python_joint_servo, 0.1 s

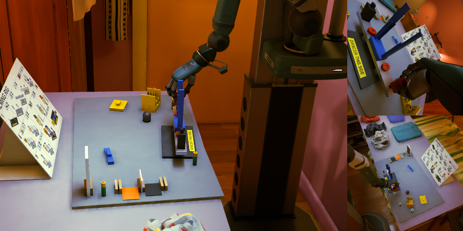R joints 88 30 140 -32 -22, 80 -428 131, -22 -13 -97, 33 -94 5, 21, tips 15 29 124, 24 65 125, 6 65 124. Torso joints 715. Base. Camera 1680 -644 885, -88 11 -46, 11 99 4
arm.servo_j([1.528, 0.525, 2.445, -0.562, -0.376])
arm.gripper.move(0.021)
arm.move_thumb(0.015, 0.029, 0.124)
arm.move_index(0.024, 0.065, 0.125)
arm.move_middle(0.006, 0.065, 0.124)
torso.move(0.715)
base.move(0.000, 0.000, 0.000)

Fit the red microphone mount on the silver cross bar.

arm.servo_j([1.529, 0.533, 2.421, -0.516, -0.365])
arm.gripper.move(0.006)
arm.move_thumb(0.020, 0.059, 0.112)
arm.move_index(0.022, 0.049, 0.119)
arm.move_middle(0.006, 0.052, 0.119)
